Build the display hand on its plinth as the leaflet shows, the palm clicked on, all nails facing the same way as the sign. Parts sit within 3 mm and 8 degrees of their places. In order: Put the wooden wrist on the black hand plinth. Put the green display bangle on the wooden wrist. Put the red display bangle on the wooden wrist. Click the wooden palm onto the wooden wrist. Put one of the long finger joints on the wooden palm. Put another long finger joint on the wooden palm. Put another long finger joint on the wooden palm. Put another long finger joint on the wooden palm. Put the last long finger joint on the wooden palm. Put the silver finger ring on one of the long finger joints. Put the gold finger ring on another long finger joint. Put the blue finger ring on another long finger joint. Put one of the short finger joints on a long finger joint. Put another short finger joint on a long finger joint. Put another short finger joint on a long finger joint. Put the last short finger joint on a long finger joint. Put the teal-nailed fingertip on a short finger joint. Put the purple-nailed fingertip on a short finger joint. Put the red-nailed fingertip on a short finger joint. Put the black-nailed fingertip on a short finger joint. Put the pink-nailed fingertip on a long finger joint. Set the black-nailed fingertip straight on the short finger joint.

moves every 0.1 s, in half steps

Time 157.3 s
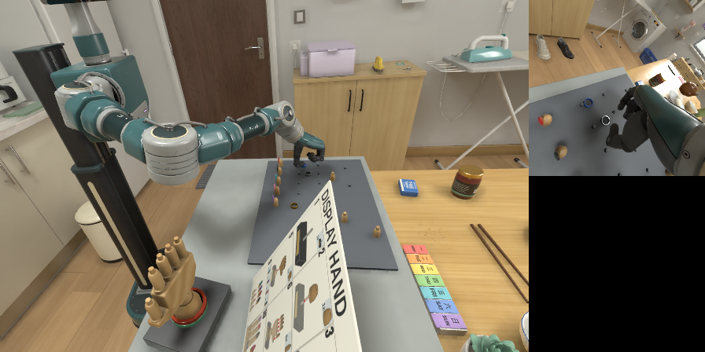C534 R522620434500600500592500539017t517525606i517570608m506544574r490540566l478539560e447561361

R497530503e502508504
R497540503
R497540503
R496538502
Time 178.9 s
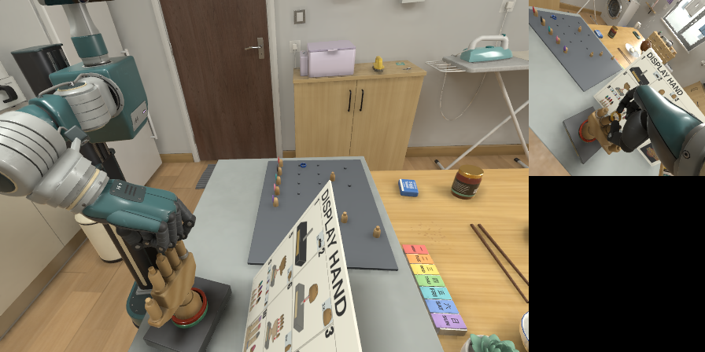C534 R450582323500600500598500522008t518530606i518562607m506545564r490542558l478541552e350550333

R502510501
R500510503
R499510502
R499510502
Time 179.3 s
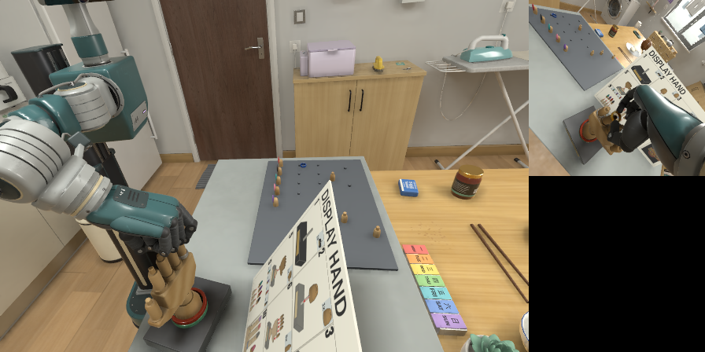C534 R450584323500600500598500522008t518530606i518562607m506545564r490542558l478541552e349550333

R500510503
R500508503
R502506501
R502504501
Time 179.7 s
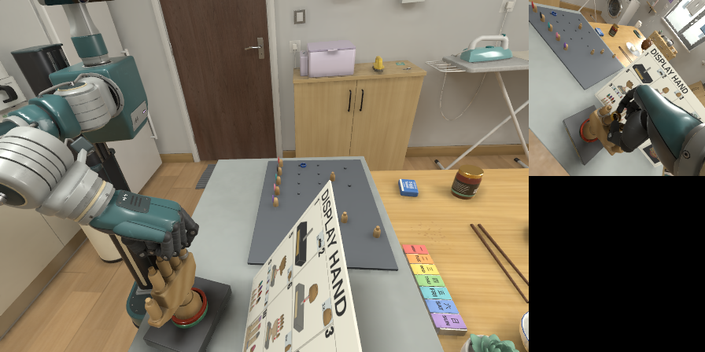C534 R450586323500600500597500522008t518530606i518562607m506545564r490542558l478541552e349550333

R500506503
R499508502
R499508502
R500508503
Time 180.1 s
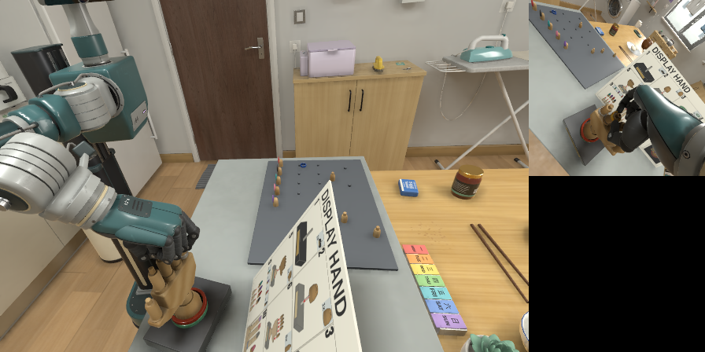C534 R450588322500600500598500522008t518530606i518562607m506545564r490542558l478541552e349550333

R500510503
R500510503
R499508502
R499508502
